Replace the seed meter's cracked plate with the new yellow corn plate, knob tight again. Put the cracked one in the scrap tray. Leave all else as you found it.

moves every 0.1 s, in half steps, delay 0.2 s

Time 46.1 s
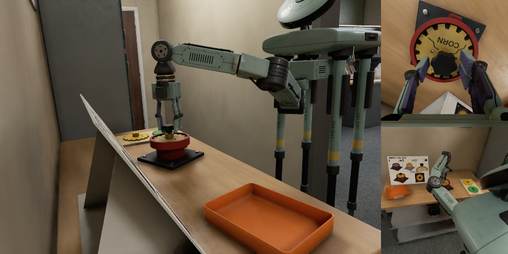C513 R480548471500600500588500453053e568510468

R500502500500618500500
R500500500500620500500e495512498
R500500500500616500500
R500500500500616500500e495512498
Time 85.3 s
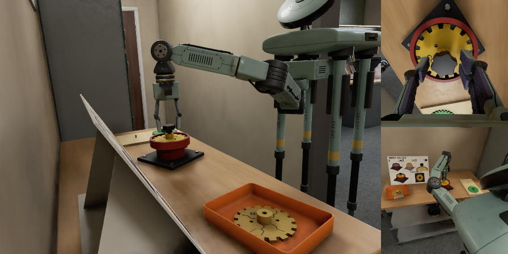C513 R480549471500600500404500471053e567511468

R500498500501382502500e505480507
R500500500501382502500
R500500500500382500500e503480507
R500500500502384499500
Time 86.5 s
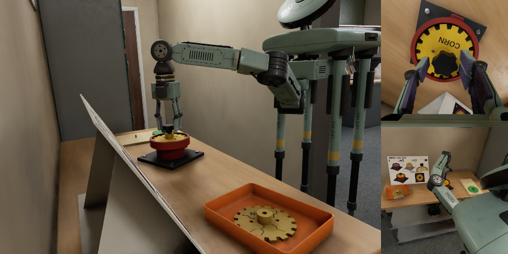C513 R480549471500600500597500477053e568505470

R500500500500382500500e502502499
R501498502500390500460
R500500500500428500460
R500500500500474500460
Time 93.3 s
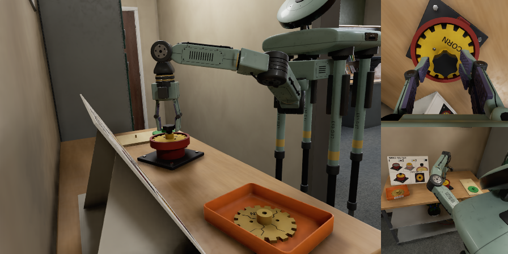C513 R480549471500600500600500498054e569505470

R500500500500388500460e503482507
R501498502500430500460
R500500500500474500460
R500500500500496500460
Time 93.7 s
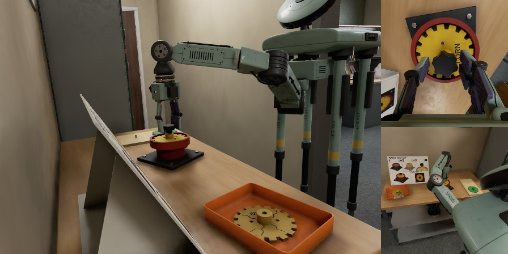C513 R480549471500600500567500574053e569504470

R499502498500500500460
hold
hold
hold
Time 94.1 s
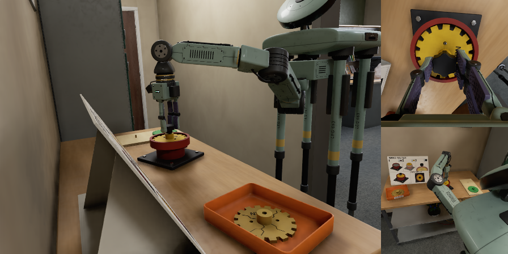C513 R480549471500600500558500582040e569503471

R499502498500510500500
R499502498500550500500
R499502498500594500500e497516493
R499502498500614500500
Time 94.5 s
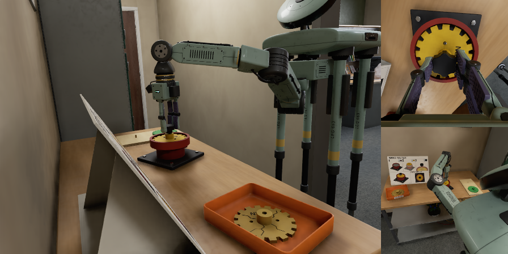C513 R480549471500600500560500580039e569503471

R499502498500622500500e497518493
R499502498500622500500
R499502498500624500500e495518493
R499502498500624500500
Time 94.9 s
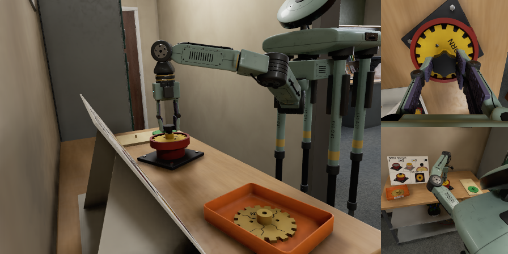C513 R480549471500600500598500518039e568507469

R499502498500620500500e496516495
R497502499500622500500
R497502499500622500500e497514497
R497502499500622500500
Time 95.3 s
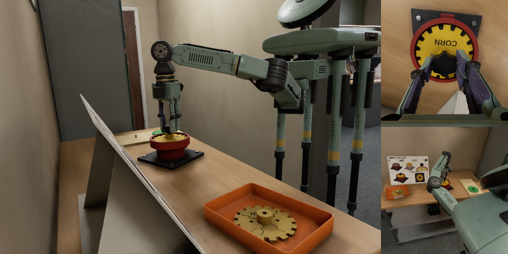C513 R480549471500600500576500435039e567511468

R497502499500622500500e497514497
R497502499500624500500
R497502499500620500500e497512497
R497502499500620500500
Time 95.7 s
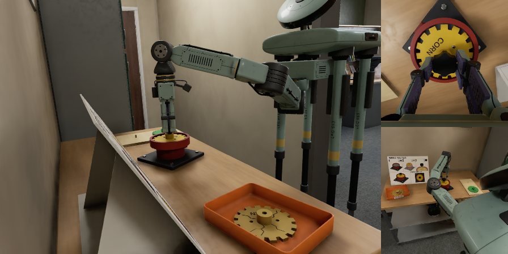C513 R480549471500600500497500400039e567514467

R497502499500622500500e497508499
R497502499500622500500
R497502499500620500500e496510500
R498502501500620500500e503492501
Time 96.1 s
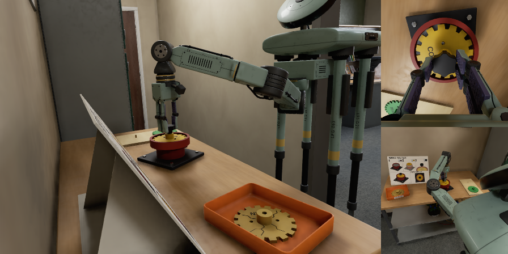C513 R480549471500600500421500438039e566516466

R498502501500622500500e503488503
R498502501500624500500
R499502498500620500500e493510499
R500502500500622500500
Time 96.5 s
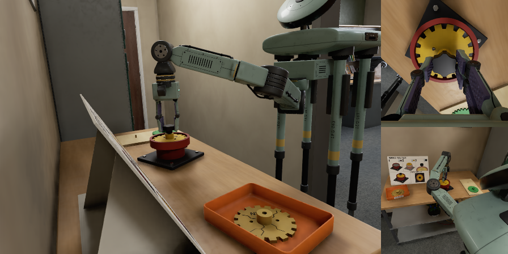C513 R480549471500600500402500522039e566516466

R500502500500610500500e497508499
R498502501500570500500
R500502500500528500500
hold
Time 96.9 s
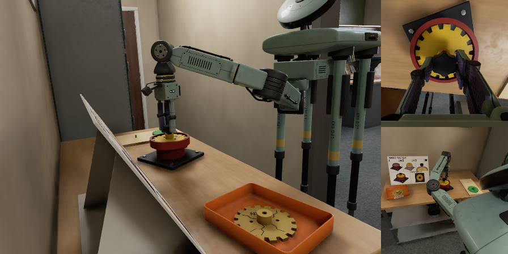C513 R480549471500600500453500588039e565518466

hold
R499502498500498500514
hold
hold
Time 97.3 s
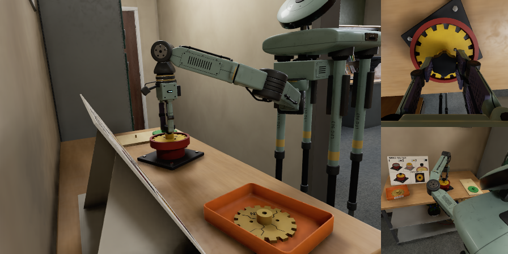C513 R480549471500600500464500593039e565518466

hold
R501498502
hold
R500500500500492500500
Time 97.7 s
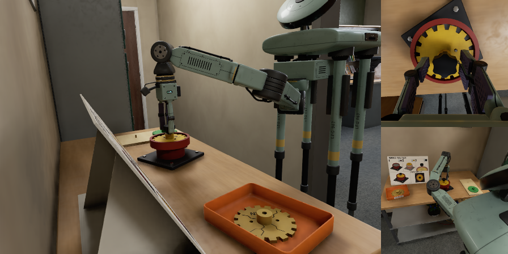C513 R480549470500600500464500593054e565518466

R500500500500452500500
R500500500500408500500e503490501
R500500500500386500500
R500500500500384500500e507486501
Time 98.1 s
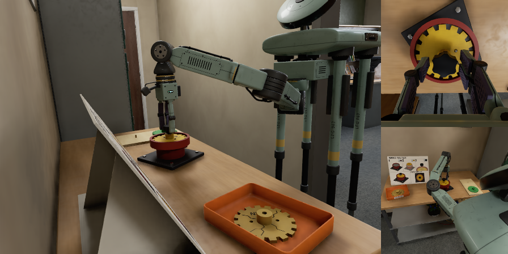C513 R480549471500600500451500587054e565518466

R500502500500382500500
R500498500500382500500
R500498500500382500500e503488503
R500500500500382500500
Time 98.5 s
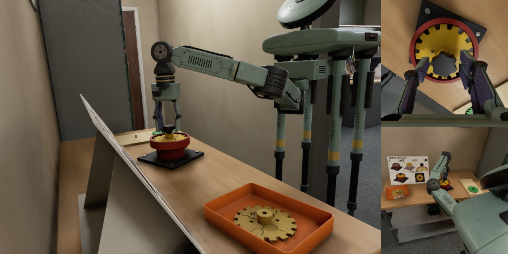C513 R480549471500600500402500520054e566516466

R500500500500384500500e504484505
R500502500502384499500
R499500498500382500500e504484505
R500500500500382500500
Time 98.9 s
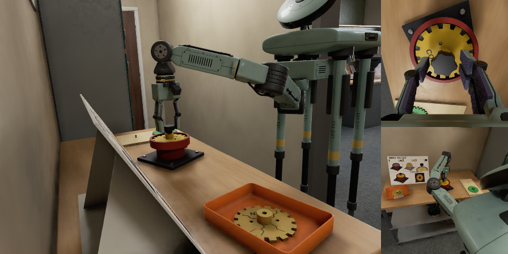C513 R480549471500600500422500438054e567513467

R500498500500382500500e509482505
R500500500500380500500
R500500500500382500500e505482507
R500500500500382500500
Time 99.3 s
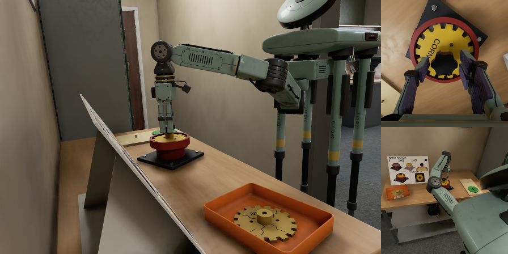C513 R480549471500600500497500400054e568510468

R500498500500380500500e505482507
R500500500500382500500
R500500500500380500500
R500500500500380500500
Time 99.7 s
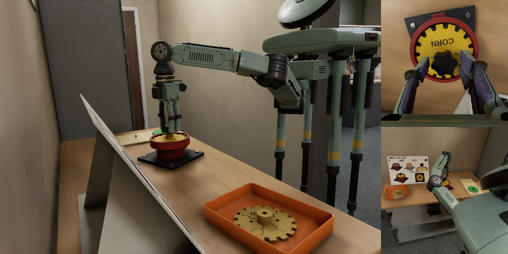C513 R480549471500600500574500433054e568507469

R500500500500382500500
R500500500500382500500e500508496
R500500500500382500500
R500502500500390500460
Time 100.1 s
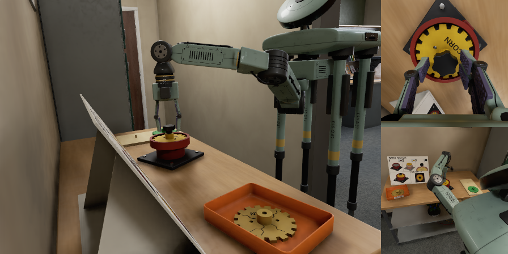C513 R480549471501600500599499515054e569504470

R500500500500430500460
R500500500500472500460
R500500500500496500460
R500500500498500501460
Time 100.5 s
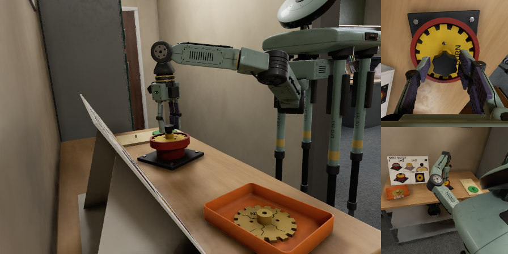C513 R480549471500600500564500577048e569505470

hold
hold
hold
R499500498500510500500
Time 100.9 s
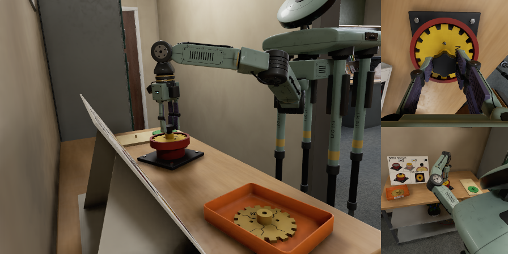C513 R480549471500600500562500578040e569505470

R499500498500550500500e500504500
R499500498501592502500
R499500498501616502500e497516493
R499500498501622502500
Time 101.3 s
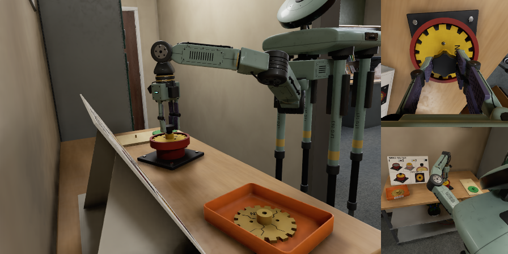C513 R480549471501600500573499569039e569505470

R497500499501618502500e497518493
R497500499501618502500
R497500499501622502500e498516495
R499500498501618502500
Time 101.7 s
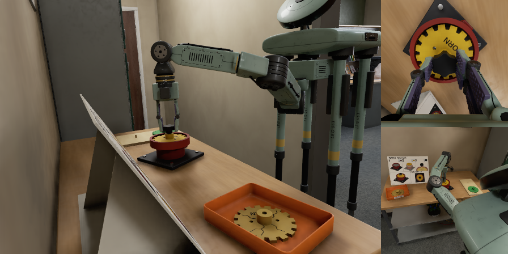C513 R480549471501600500600499491039e568509468

R499500498501618502500e496514495
R497500499501618502500
R497500499501618502500e496514495
R497500499500620500500
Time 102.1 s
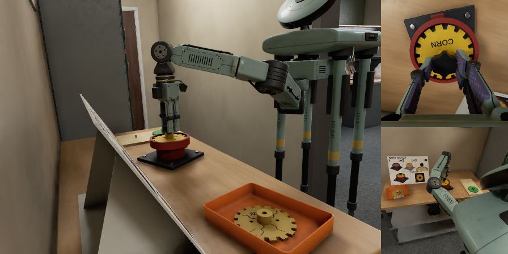C513 R480549471500600500556499417039e567512467

R497500499502618499500e497512499
R497500499502618499500
R497500499502620499500e496510500
R497500499502618499500
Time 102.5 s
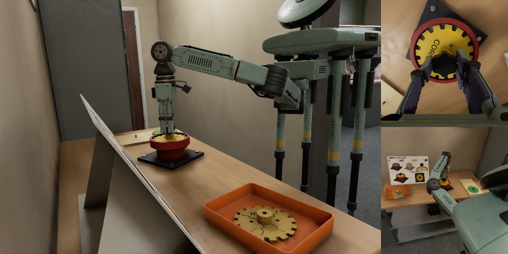C513 R480549471500600499473499404039e566515467

R497500499502620499500e496512500
R497500499502620499500e503492503
R497500499500622500500e503486503
R497500499500620500500
